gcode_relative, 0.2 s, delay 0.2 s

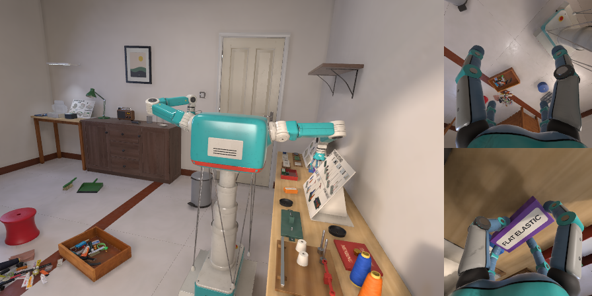R 391 -565 841, 0 0 -100, -3 100 0, 43, tips 0 -26 122, 59 0 123, 0 31 124, -55 0 123. L 349 381 1056, 0 0 -100, 0 -100 0, 126, tips 0 73 123, 73 0 123, 0 -73 123, -73 0 123. Base. Camera -1309 -267 1373, 94 23 -25, 25 -97 5

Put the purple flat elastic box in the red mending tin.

T1 G91 G1 X-14.6 Y40.1 Z2.1 A0.3 B0.1 C-0.4 S28.4
